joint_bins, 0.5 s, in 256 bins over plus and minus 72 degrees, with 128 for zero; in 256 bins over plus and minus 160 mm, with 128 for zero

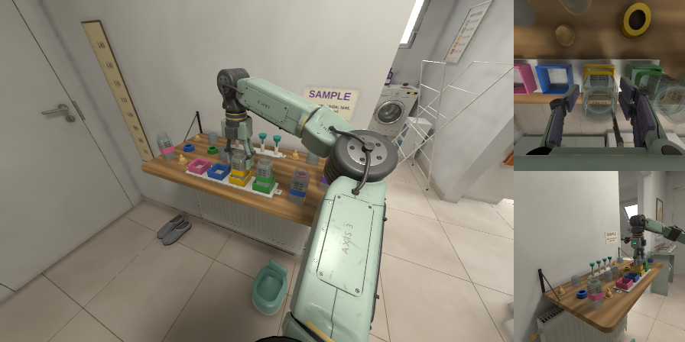R joints 18 116 -80 79 -66 104 72, 714 233 93, 0 0 -100, -12 -99 0, 66. Torso joints 619. Base. Camera 241 26 406, 79 24 -57, 29 -96 0

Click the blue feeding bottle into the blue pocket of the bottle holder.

126 136 132 116 132 138 122 140 128 128 128 128
